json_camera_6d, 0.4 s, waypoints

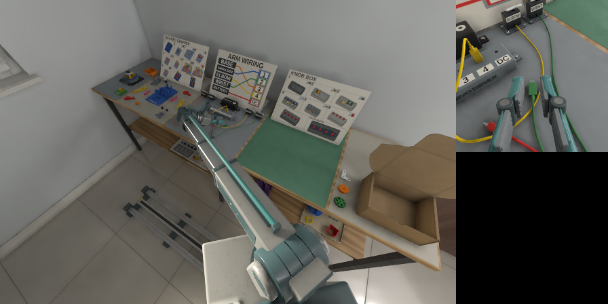R -43 -188 1031, 83 1 56, 37 74 -57, 20. Base. Camera 1561, 0 -61 -79
{"arm": {"position": [-0.043, -0.188, 1.031], "rotation": [0.423, -0.677, -0.603, 0.373, 0.736, -0.565], "gripper": 0.020}, "base": [0.000, 0.000, 0.000]}

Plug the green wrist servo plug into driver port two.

{"arm": {"position": [-0.024, -0.172, 1.066], "rotation": [0.422, -0.676, -0.604, 0.374, 0.736, -0.564], "gripper": 0.020}, "base": [0.000, 0.000, 0.000]}
